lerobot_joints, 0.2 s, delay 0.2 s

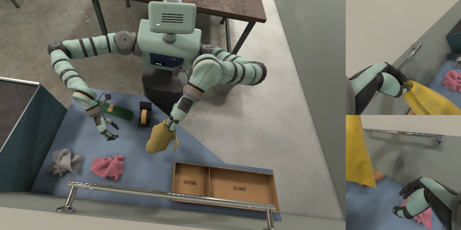R joints 81 84 -57 112 100 -40 61, 592 -174 171, 2 59 -81, 98 16 14, 30, tips 13 18 104, 18 60 105, 3 61 105. L joints 132 60 -71 88 110 -81 74, 614 53 405, 20 -23 -95, -93 26 -26, 0, tips 13 -35 103, 18 -47 105, 3 -47 104. Torso joints 119. Base. Camera 810 32 875, -44 5 -90, -11 99 11
{"right_j1.pos": 81.4, "right_j2.pos": 84.3, "right_j3.pos": -57.2, "right_j4.pos": 111.6, "right_j5.pos": 99.7, "right_j6.pos": -40.0, "right_j7.pos": 61.3, "right_grip.pos": 37, "right_thumb_x.pos": 12.5, "right_thumb_y.pos": 18.4, "right_thumb_z.pos": 104.1, "right_index_x.pos": 18.2, "right_index_y.pos": 60.3, "right_index_z.pos": 105.2, "right_middle_x.pos": 3.3, "right_middle_y.pos": 60.8, "right_middle_z.pos": 105.2, "left_j1.pos": 131.8, "left_j2.pos": 59.8, "left_j3.pos": -70.8, "left_j4.pos": 87.8, "left_j5.pos": 110.0, "left_j6.pos": -81.1, "left_j7.pos": 74.0, "left_grip.pos": 0, "left_thumb_x.pos": 13.4, "left_thumb_y.pos": -34.7, "left_thumb_z.pos": 103.3, "left_index_x.pos": 18.1, "left_index_y.pos": -47.4, "left_index_z.pos": 104.9, "left_middle_x.pos": 3.1, "left_middle_y.pos": -46.6, "left_middle_z.pos": 104.3, "t1.pos": 118.9, "forward.pos": 0.0, "left.pos": 0.0, "turn_left.pos": 0.0}

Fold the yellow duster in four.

{"right_j1.pos": 81.5, "right_j2.pos": 84.3, "right_j3.pos": -57.2, "right_j4.pos": 111.6, "right_j5.pos": 99.7, "right_j6.pos": -40.1, "right_j7.pos": 61.3, "right_grip.pos": 36, "right_thumb_x.pos": 12.7, "right_thumb_y.pos": 19.0, "right_thumb_z.pos": 104.1, "right_index_x.pos": 18.2, "right_index_y.pos": 60.4, "right_index_z.pos": 105.2, "right_middle_x.pos": 3.3, "right_middle_y.pos": 60.8, "right_middle_z.pos": 105.2, "left_j1.pos": 132.4, "left_j2.pos": 59.9, "left_j3.pos": -70.8, "left_j4.pos": 87.5, "left_j5.pos": 110.6, "left_j6.pos": -81.7, "left_j7.pos": 74.5, "left_grip.pos": 0, "left_thumb_x.pos": 14.6, "left_thumb_y.pos": -44.3, "left_thumb_z.pos": 99.7, "left_index_x.pos": 17.4, "left_index_y.pos": -39.6, "left_index_z.pos": 101.9, "left_middle_x.pos": 3.3, "left_middle_y.pos": -44.5, "left_middle_z.pos": 103.3, "t1.pos": 118.9, "forward.pos": 0.0, "left.pos": 0.0, "turn_left.pos": 0.0}
